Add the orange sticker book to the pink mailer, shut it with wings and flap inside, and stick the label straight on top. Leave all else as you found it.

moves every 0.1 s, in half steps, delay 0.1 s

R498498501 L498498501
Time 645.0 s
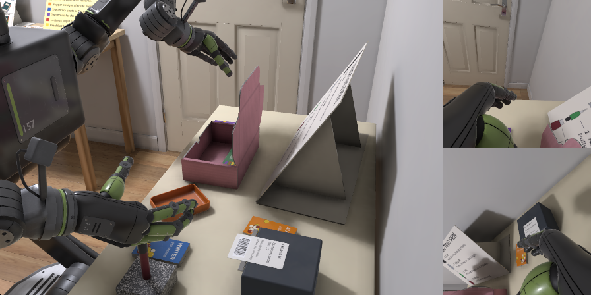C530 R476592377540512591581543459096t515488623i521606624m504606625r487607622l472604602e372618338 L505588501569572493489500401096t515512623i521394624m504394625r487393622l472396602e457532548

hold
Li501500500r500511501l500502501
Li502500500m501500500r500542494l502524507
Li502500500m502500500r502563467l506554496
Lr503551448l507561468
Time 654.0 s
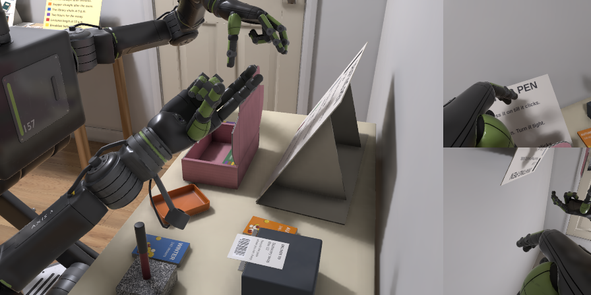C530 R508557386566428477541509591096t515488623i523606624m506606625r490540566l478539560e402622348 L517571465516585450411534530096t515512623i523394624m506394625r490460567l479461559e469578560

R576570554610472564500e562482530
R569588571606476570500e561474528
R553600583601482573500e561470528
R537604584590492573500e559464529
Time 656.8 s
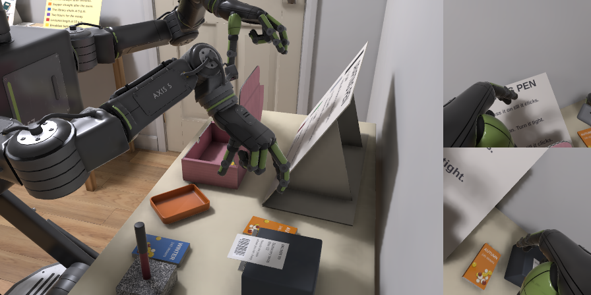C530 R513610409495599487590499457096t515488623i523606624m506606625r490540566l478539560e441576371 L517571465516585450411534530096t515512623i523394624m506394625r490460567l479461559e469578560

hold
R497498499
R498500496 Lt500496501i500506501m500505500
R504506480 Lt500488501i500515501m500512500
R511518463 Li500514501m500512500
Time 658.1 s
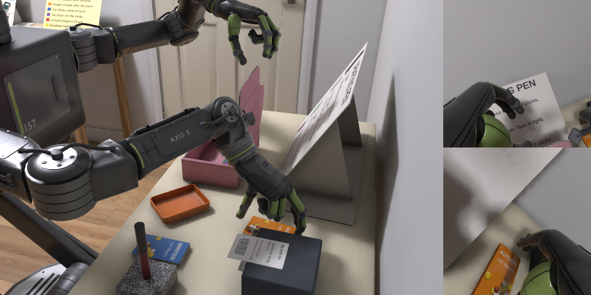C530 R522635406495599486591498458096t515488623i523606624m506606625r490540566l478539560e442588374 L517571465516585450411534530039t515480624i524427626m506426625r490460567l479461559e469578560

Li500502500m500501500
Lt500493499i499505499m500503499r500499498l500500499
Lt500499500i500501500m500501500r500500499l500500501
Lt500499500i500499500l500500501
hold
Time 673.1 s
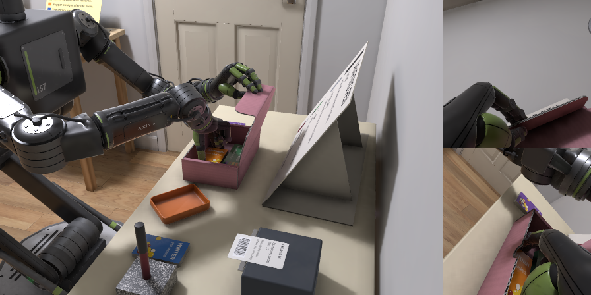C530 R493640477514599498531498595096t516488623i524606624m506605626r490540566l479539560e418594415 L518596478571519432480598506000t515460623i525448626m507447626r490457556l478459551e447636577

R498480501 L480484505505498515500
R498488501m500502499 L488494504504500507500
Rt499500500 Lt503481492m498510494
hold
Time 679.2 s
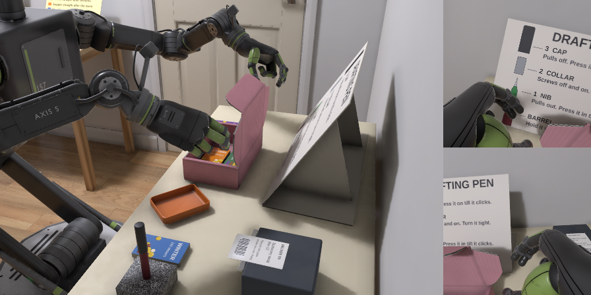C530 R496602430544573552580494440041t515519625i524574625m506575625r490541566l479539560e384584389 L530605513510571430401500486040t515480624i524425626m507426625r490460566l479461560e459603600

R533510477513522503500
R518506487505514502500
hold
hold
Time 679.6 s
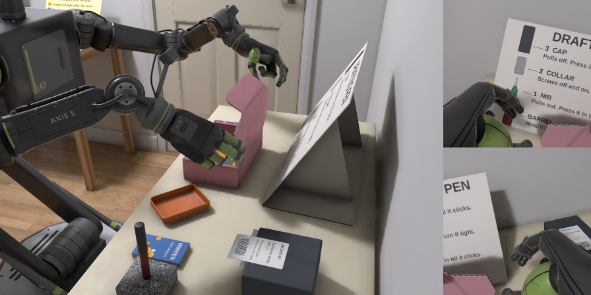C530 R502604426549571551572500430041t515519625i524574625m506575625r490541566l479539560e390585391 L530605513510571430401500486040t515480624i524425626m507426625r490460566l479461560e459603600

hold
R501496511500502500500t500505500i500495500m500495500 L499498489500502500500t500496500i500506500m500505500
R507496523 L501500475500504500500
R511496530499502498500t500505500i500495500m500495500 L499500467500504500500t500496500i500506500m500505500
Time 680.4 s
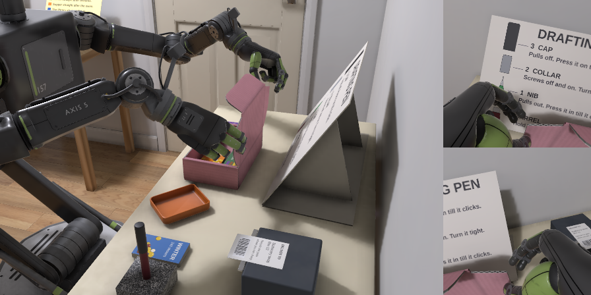C530 R505604435551571550570500429022t515528625i524564626m506565625r490541566l479539560e396585395 L529605502506571430400500491022t515474624i524437626m507435625r490460566l479461560e462603592

R507498523t500505500i500494500m500495500 L490498476t500496500i500506500m500505500
R503500514t500505500i500494500m500495500 L491500487t500496500m500505500
Rt500505500i500494500m500495500 Lt500496500i500504500m500505500
Rt500505500i500494500m500495500 Lt500496500i500506500m500505500
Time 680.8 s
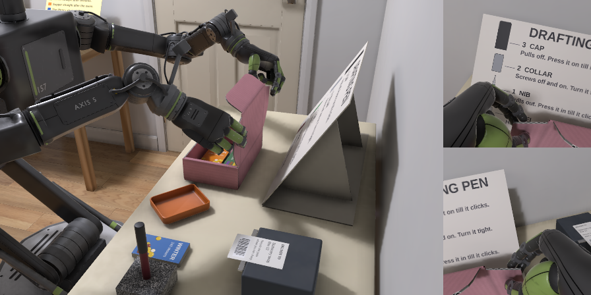C530 R506604438551571549570500428011t515533625i524558626m506560625r490541566l479539560e398585396 L528605499507571430400500490013t515469624i524442626m507441625r490460566l479461560e463603590

R498496501t500505500i500494500m500495500 Lt499496500m500505500
Rt500505500m500495500 Lt499496500i500505500m500505500
R498498501500502500500t500504499i500497499m500498499 Lt500495500m500505500
R494498505500512500500t501513495i498494497m500495496r500500498l500501498 L491498500500488500500t500499500m500501500
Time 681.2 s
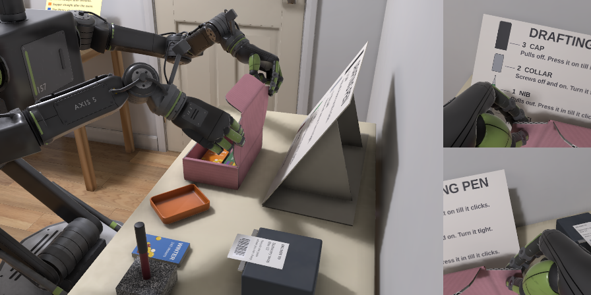C530 R506604438551571549570500428002t515536625i524552626m506556626r490541566l479539560e398585396 L528605499507571430400500490003t515465625i524448626m507446626r490460566l479461560e463603590

R489498510500524500500t502521491i498491495m499491494r500500497l501500497 L484498499500476500500t501492497i499504498m499504497r500500499l500500499
R486498512500528500500t503522490i497491495m499489494l501500497 L480498496500472500500t502483494i498508497m499509495r500500497l500500497
R487498513500530500500t504521491i497490496m499488494r500500497l501501497 L480498496500470500500t503478491i497510495m499512493l501500497
R487496515500530500500t504520492r500500497l501500497 L480498496500470500500t503480492i497509496r500500497
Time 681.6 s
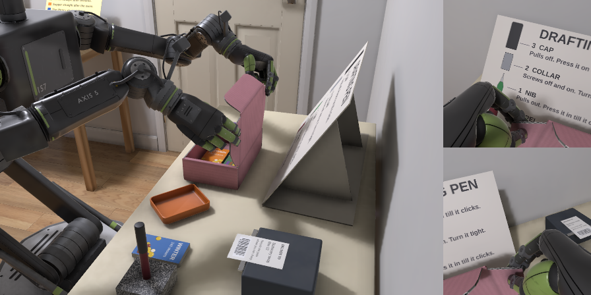C530 R505604439558571540557500418000t514540623i523551625m506556625r490541563l479539557e400585397 L526605499518571432403500474000t514462624i524451625m507446626r490460564l478461558e463604589

R488496517500532500500r500500497l500500498 L479496495500468500500i497510496m498514493r500500497l501499498
R489496519500534500500r500500497l500500498 L478496491500466500500l501500498
R489496523500534500500e541494533 L479496488500466500500t504481493r500500497l500500498
R490498525500534500500t505519492m498487494r500501497l500501498e543492537 L478496487499466498500t505482493r500500497l500500498
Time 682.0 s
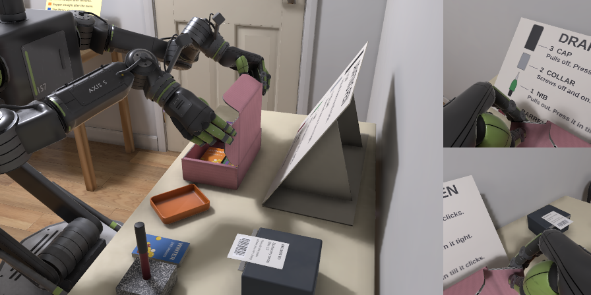C530 R502604441566571525535500406000t513541623i523551625m507556625r490540560l479540554e406585401 L523605499535571439413500450000t514461623i525451625m509446626r490460561l479460555e464605583

R493498526499532498500e546494542 L477496485499468498500
R494498528500526500500e539498539 L476498483498474501500r500499497l500499498
R494496528500520500500t505518492i498488494r499501498l500501499e533498535 L478498482498480501500
R496496529500514500500e530498534 L479496479500486500500i495512494l500499498
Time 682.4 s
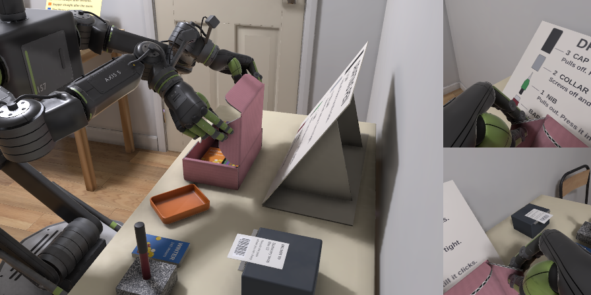C530 R501604445570571509513500401000t514541623i523552626m506554624r490541557l479541552e414584409 L520605497548571448426500433000t515461623i525450626m509448625r491459558l479460553e465605574

R497498530500510500500t504519492i497486494m500492496l500501499e526496530 L478496478500490500500t504481492m496511494r499499499
R497496521e517500521 L485496483
Re506502508 Li495515493m498508496r499499499l500499499
Rt501520492m499495498r500501500 L495498494t502480492m501506497r500499499
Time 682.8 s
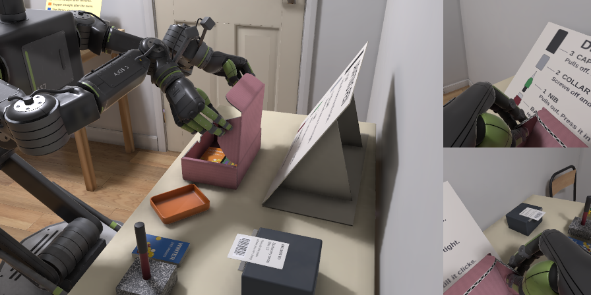C530 R500604448571571504506500400000t517539624i525553626m506551623r490542556l478542551e418584414 L517604495552570451431500427000t516462624i524448626m504451624r490458557l478459551e466605568

hold
hold
hold
R498500514499494498500t500518492i496488495m500497498 L490498489499506498500t501482493i502513495m499505497r500499500
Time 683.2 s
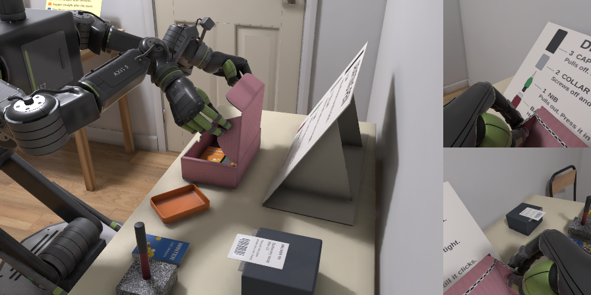C530 R500604448571570504506500400000t517539624i525553626m505551624r490543556l478542551e418584414 L517605495551571451431500427000t516462624i518448625m507450624r490458556l478458551e466605567

R496502524498490496500t500515494i496489496m500498499 L484500486498510496500t500485494i503512495m499504498
R491504527497488495500t499513495i497489496m501499500 L478504487497512495500t499487496i502511496m499503499
R487504527496486493500t499511496i498488496m501500500 L475506490498512492500t497489496i500511496m500502499
R481510525494486487500t498510496i498487495 L470508493497514486500t494490496i498510496m500501500e495514525
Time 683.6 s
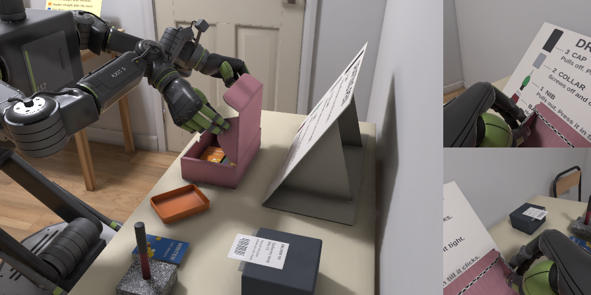C530 R499604451573568506510498401000t518539624i524557627m506552624r490543556l478542551e418585414 L514605494552569449428502430000t519462624i524445627m506450624r490457556l478458551e465607569

R477516525492486484500t496509497i498487495m500501500 L465514493496516482500t493491497e492518533
R475522526491486482500t495508497 L464518495495514480500t492492497i498512496m500501500
R476526523491486482500 L464522495496514478500t492493497
R478530522488486481500t495507497i497486495m499497498e488518490 L467526496496514478500i498513496m500501499
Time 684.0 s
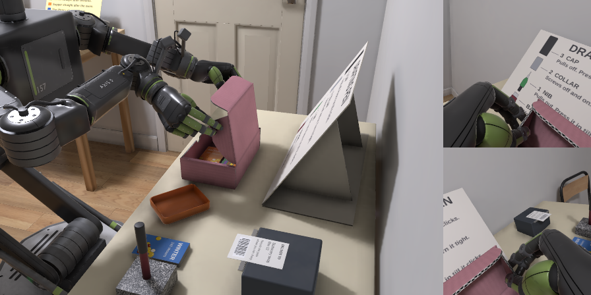C530 R494607454581558506515490402002t518539624i525560628m506553624r490543556l478542551e415588411 L509608496558559444425510434002t519462624i525442627m506449625r490457556l478458551e464610575

R479532521488488481500t495506498 L470528495496512478500
R483534520488490481500m500499499e490538498 L472530494496510478500m500499500
R485536519489490483500e487554500 L476532492496510478500
R487538518490488485500t495507497e484552499 L479534493498512479500t494493498m500503499
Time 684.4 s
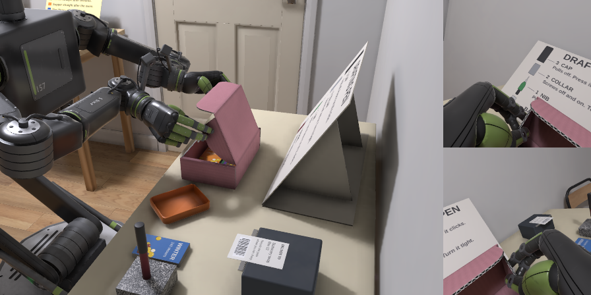C530 R489611455589545505516479404003t518539624i525561628m506552623r490543556l478542551e413594409 L504612498565546440426521436003t518463624i526441628m506449625r490457556l478458551e460616582

R489536514488488486500t495507497m500500501e481550498 L481532494500514482500
R489532510488486490500m500499500e476540492 L484526499504514485500
R488530504487484496500e470528486 L487526502506516486500
R489528496486484498500e465522479 L492524506507518487500
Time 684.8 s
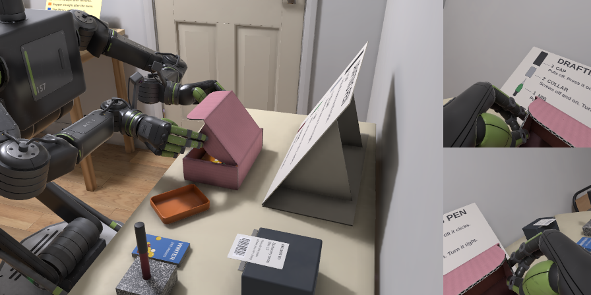C530 R486617456593536507519469407004t515538624i525562628m506552624r490543556l478542551e408604408 L501617499567536436426531440004t515465625i526440628m506451624r490457556l478458551e456620588

R489526492486484498500t500508498i497483495e460522478 L494522510511518490500
R493518495491488500500e472514485 L496516504508512494500
hold
R499504503 L496504497t500490496
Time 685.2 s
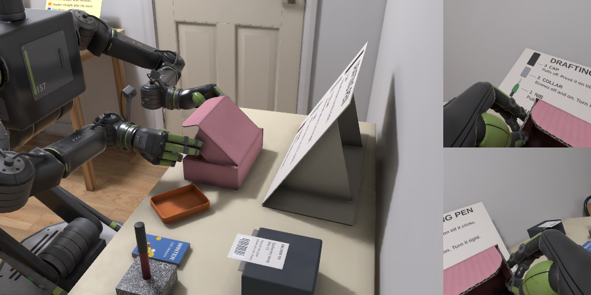C530 R484620454593534511525462411005t515535625i526559627m506551623r490543556l478542551e401608404 L501620501565534432424538447004t513466625i526442628m506452624r490457556l478458551e453619596

hold
Rt500509498i496489497
Rt500503499i499496499
R498502501t500499500i500501500m500501500e491512500 Lt501490497i496514495
Rt500497500i501504500m500504500e488518499
R497502499t500495499i500507500m500506500
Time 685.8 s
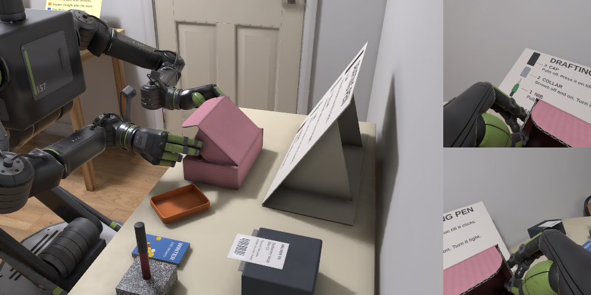C530 R484620454593534512525462411008t515533626i526560628m506551623r490543556l478542551e400609404 L501621501564534432424538447004t514467625i526443627m506452624r490457556l478458551e453619596

Rt500486499i499516498m500516501r500499502l501498502
R495498498t500482499i497523496m500518501r500498506l501497503e493506499
R477498503i498514498m500519502r500499504l500498505e484518499
R457498504496498502500i498505499m500513501r500499503l500499504e470524493
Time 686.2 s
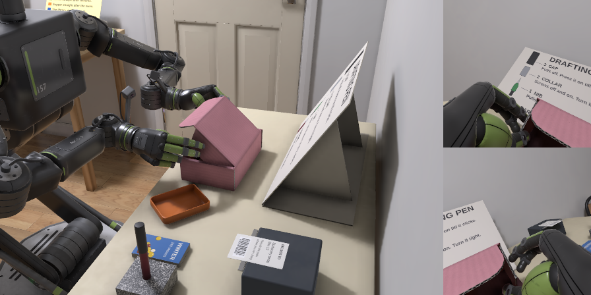C530 R484621454593535512526462411035t515521625i525576626m506566624r490541559l479540553e399611404 L500621501564535431424538448004t516467625i526444627m506452624r490457556l478458551e453619596

R454492483490490507500t500498500i499498501r500500502
R461484461485482514500r500500502l501500502
R470476462482478518500r500500502
R481472476480478519500i500499500r500500502l501500502
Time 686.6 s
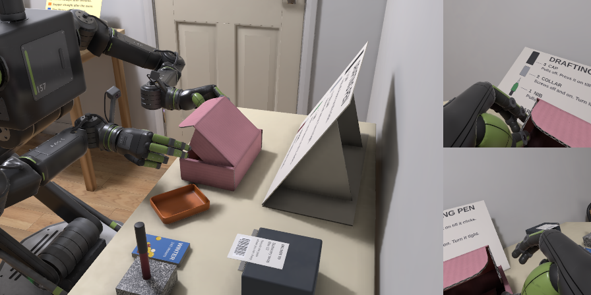C530 R474619450588544517537457418051t515514625i523580626m506579625r490541563l479539557e386606394 L500621501564535431423538448004t516467625i526444627m506452624r490457556l478458551e453619596

R492468493479478520500r500500502
R498466505479476520500r500500502
R501464511479476521500l500500501e493442486
R504464512479478521500
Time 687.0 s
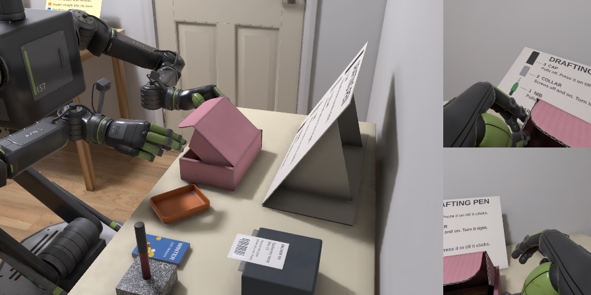C530 R472614449579557523554452431051t515514625i523580626m506579625r490541565l479539559e381598390 L500621501564535431423538448004t516467625i526444627m506452624r490457556l478458551e453619596

R505464515480478519500
R506468517480478519500
R510468520479478520500
R512470525479476520500
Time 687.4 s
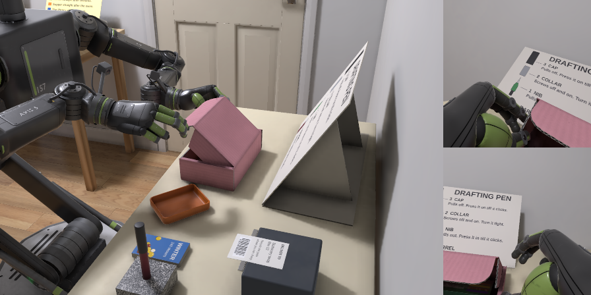C530 R473608452565572525571453449051t515514625i523580626m506579625r490541566l479539560e382587388 L500621501564535431423538448004t516467625i526444627m506452624r490457556l478458551e453619596

R515474530480476519500
R520476535481478521500e540452518
R526480543479478520500e549448522
R531484549479478520500
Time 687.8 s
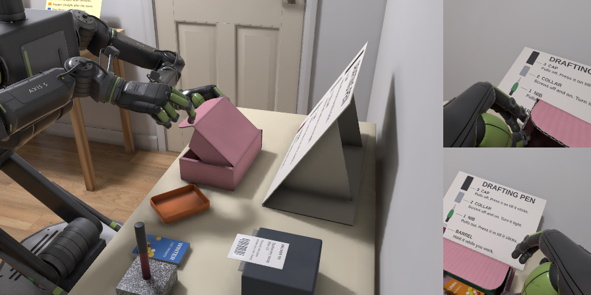C530 R476603458549584523585458469051t515514625i523580626m506579625r490541566l479539560e388578391 L500621501564535432423538448004t517467625i526444627m506452624r490457556l478458551e453619596

R533488553480478519500
R534486555480478519500
R535488556480478519500
R536488558479476520500
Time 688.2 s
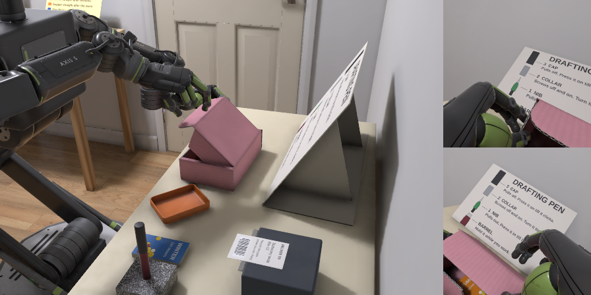C530 R483601469533593516594468490051t515514625i523580626m506579625r490541566l479539560e401569399 L500621501564535431423538448004t517467625i526444627m506452624r490457556l478458551e453619596

R536492558479476520500
R538498557482478518500e555470566
R532516551486486512500
R526530543490492507500
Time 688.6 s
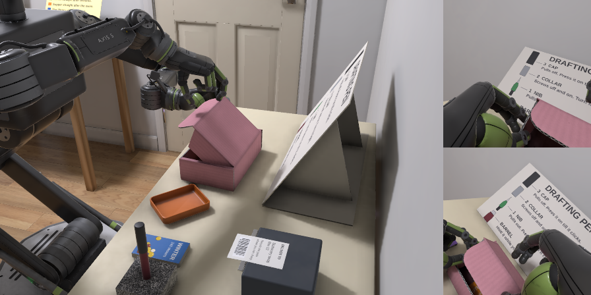C530 R490600481517598506598483511051t515514625i523580626m506579625r490541566l479539560e414561412 L500621501564535431423538448004t517467625i526445627m506452624r490457556l478458551e453619596

R519536533
R512532523
R504520512
Rt500501500
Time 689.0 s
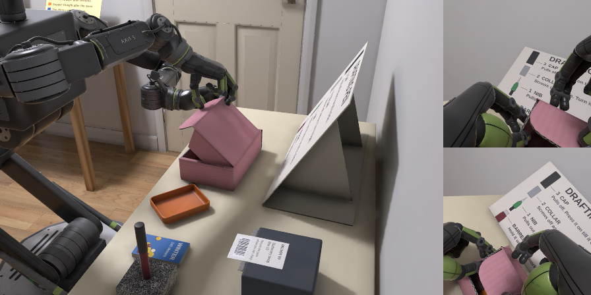C530 R495607489513599502598487515051t515514625i523580626m506579625r490541566l479539560e421563420 L500621501564535431423538448004t517467625i526445627m506452624r490457556l478458551e453620596

hold
hold
Lt499494499i498506498
L499498503t500499500i500499500
Rt500502500i501499500 Lt500502500i500498500m500498500
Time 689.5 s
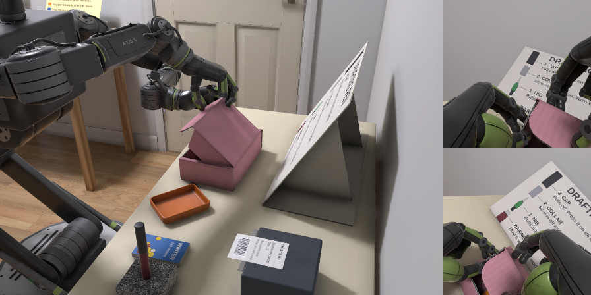C530 R495608489513599502598487515051t515514625i523580626m506579625r490541566l479539560e421564421 L500621501564535431423538448004t517468625i526445627m506452624r490457556l478458551e453620596

L499498503t500504499i500494500m500495500
Lt499509499i501485500m500485501r500501502l500501501
L496496504t498521498i499478499m500477501r500503503l501503503
L479496512t498516499i499484499m500481501r500502506l500501504
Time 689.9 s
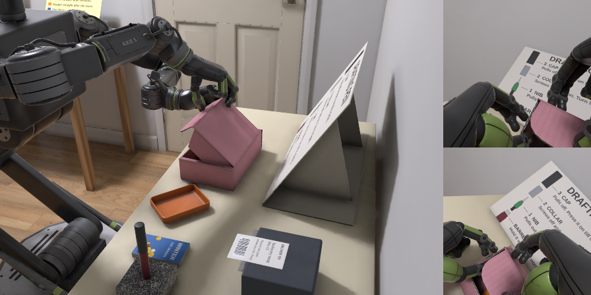C530 R495608489513599502598487515051t515514625i524580626m506579625r490541566l479539560e421564421 L501621501564535431423538449016t517473625i526438627m506446624r490457556l478458551e453619597

Rt500502499 L466496526502502499500t498505500i498493499m500486501r500501504l500501503
Ri500499499 L477494543510512497500l500501506e484468562
R498498501500498500500 L498488555521520496500i499501500r500500502e481438588
L517486547525524496500t500498500l501500504
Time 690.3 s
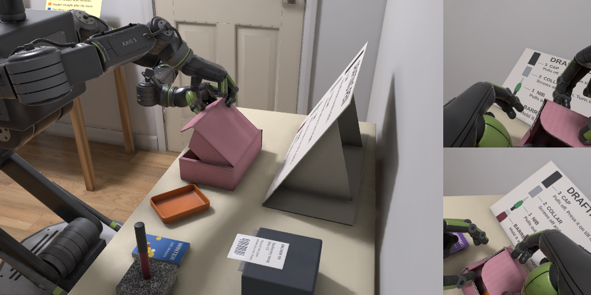C530 R495608489513599502598487515050t515515624i524580625m506579625r490541566l479539560e421564421 L496621507561537430422540453046t515485624i525423626m506425625r490459562l478461556e451617604

Rt500501500i499499500 L526490530527526496500r500500502
L531494513526526494500t500499500r500500502
Rt500501501 L537498502526526494500r500500502
L539500494527526496500r500500502
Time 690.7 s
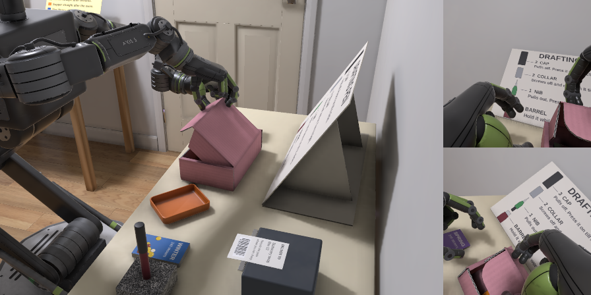C530 R495608489513599502598487516050t515515624i523579625m506579625r490541566l479539560e421564421 L501620514550549428417550476044t515483624i524424626m506424625r490460564l479461560e447604618

Ri500499501 L540500491525526496500
L539498489524526495500
L538498490526526494500
Rt500499500 L537500488527526496500e521458488
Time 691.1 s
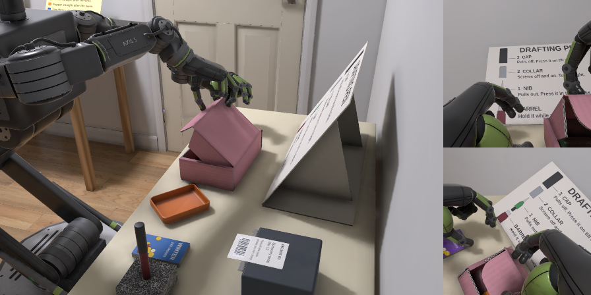C530 R495608489513599502598487516049t515515625i523579626m506579625r490541566l479539560e421564421 L510621512537561430417555503044t515483624i524424626m506424625r490460566l479461560e448598619

Ri501500500 L535500485525526496500e526452480
L533500481524524495500e528450475
L530502480524524495500
L528504479524526495500
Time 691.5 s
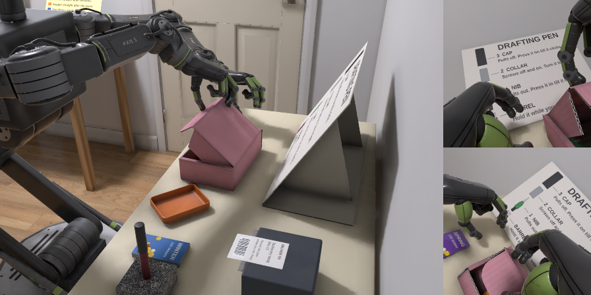C530 R495608489513599502598487516050t515515625i524579626m506579625r490541566l479539560e421564420 L517622509526573436422555530044t515483624i524424626m506424625r490460566l479461560e453588615

L524506477526526494500
L521504474526526494500
Ri500500499 L520506472527524496500
L518508473527524496500
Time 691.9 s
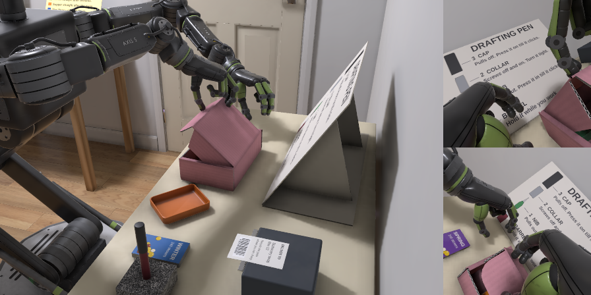C530 R495608489513599502598487516050t515514625i524579626m506579625r490541566l479539560e421564420 L523625504517584448434549557044t515483624i524424626m506424625r490460566l479461560e461569601

Rt499500499 L518508473526526494500
L517508471526526494500
L514508470527524496500
Rt499500500i500500501 L502512468524522495500
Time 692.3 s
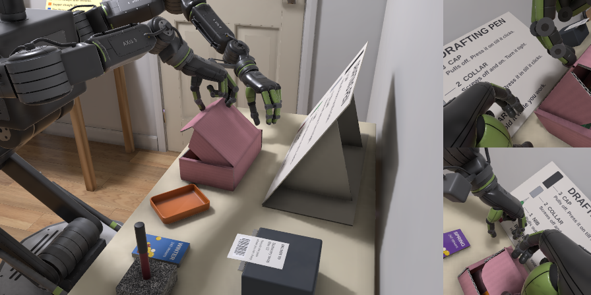C530 R495608489513599502598487516050t515514624i524579625m506579625r490541566l479539560e421564421 L527627499512591461447540575044t515483624i524424626m506424625r490460566l479461560e464559587

R499500498501500497500 L488518466522522496500e506492437
R500506496501502493500 L476520470516516496500e504500462
R500512491502504486500 L471518477512510496500e503502479
R504516489501504484500i499499500 L480510487e500500491
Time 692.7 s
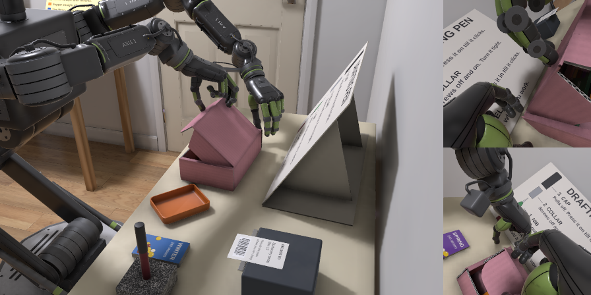C530 R496608489515599502598485515051t515514624i524580626m506579625r490541566l479539560e421564420 L526631493510596474461528588044t515483624i524424626m506424625r490460566l479461560e466556574

R505520488502502486500 Le500500496
R506520490502502490500 L497496499500500500500
R511518490t499501501
R512516492500500500500
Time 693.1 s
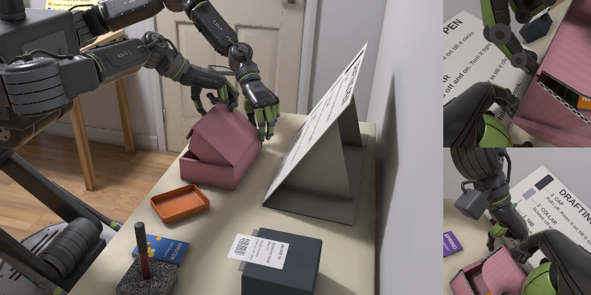C530 R497612487525597503596475513051t515513624i523579626m506579625r490541566l479539560e420568417 L523633492510597476463526589044t515483624i524424626m506424625r490460566l479461560e465555573

R513514494499500503500
R509510496499500503500t498503500
Rt499502500 Li500501499
Rt500507499i500497499m500497499r500500499l500501499
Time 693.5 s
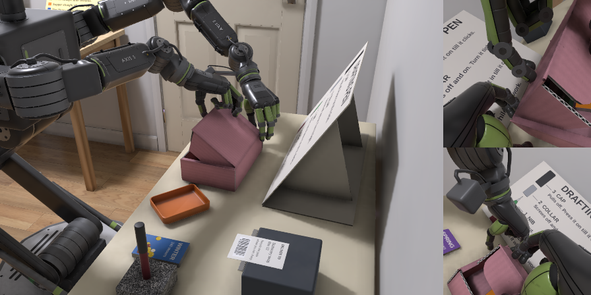C530 R499614486524597503596476513053t515512625i523579626m506579625r490541566l479539560e420570418 L523633492510597476463526589044t515483624i524423626m506424625r490460566l479461560e465555573

Rt500509499i500496499r500500497l501500497
Rt500506500i500497500m500498500r500500498l501500498 L499498498t500502500i500499500m500498500
R500510496t500501500i500499500m500501500r500500501l500500501 Li500498500
R498520496t500498501i500501501m500503501l500500502 L498498496e503508501
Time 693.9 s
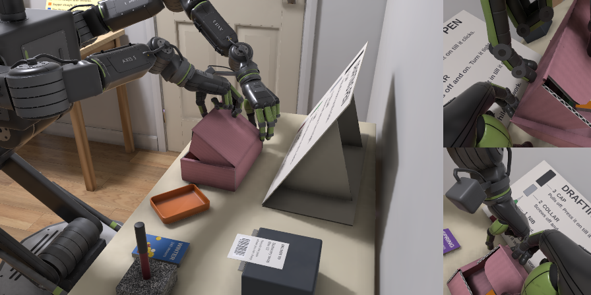C530 R499615486524597503596476513050t516513625i523579625m506577624r490541563l479539557e420570418 L523633491510597476463526589044t515483624i524423625m506423625r490460566l479461560e466555573

R497526499t500498500i500501500 L498498496e504510503
R497528499t499500500 L500498496i500499500e503508501
R496526500t498500499m500499500r500499501 Le501504497
R491526500499498503500t498507500i500496500m500497500r500499500l500500499 Li500500501
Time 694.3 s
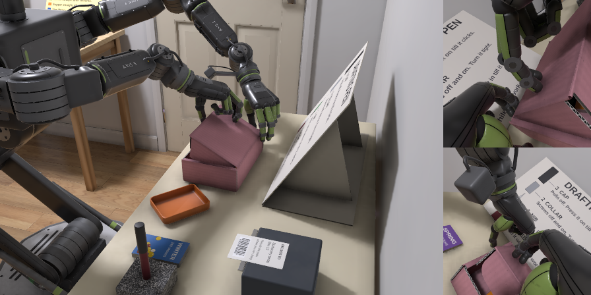C530 R499619486524597503596476512059t517507625i523582625m506580625r490541565l479539559e421573418 L523633491510597476463526589048t515485624i524421625m506422625r490460566l479461560e466557573

R487524504499498512500t498510500i500494500m500496500r500500497l500500498 Li500501500
R483518506496500520500l501500497e511488517 Li500501500
R480514510495500525500t498510500m500494499r500500497e513482522
R480516510495500527500t499509499i500494499r500500497l501501497e513488522
